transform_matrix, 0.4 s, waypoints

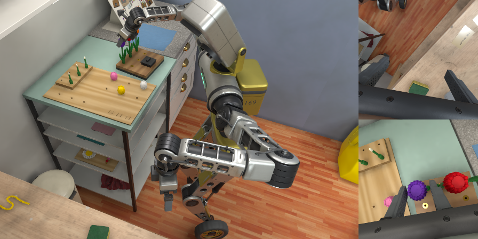R 445 -472 163, 43 -29 -86, -55 -84 1, 44. L 291 431 234, 0 0 -100, 0 100 0, 110. Base. Camera 342 888 1056, -11 -67 -74, -99 11 5
right matrix: 0.719 -0.550 0.425 0.445 -0.470 -0.835 -0.286 -0.472 0.512 0.005 -0.859 0.163; gripper: 0.044
left matrix: -1.000 -0.001 0.001 0.291 -0.001 1.000 0.001 0.431 -0.001 0.001 -1.000 0.234; gripper: 0.110
base: 0.000 0.000 0.000

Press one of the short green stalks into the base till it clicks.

right matrix: 0.719 -0.546 0.429 0.450 -0.469 -0.838 -0.281 -0.471 0.513 0.001 -0.859 0.197
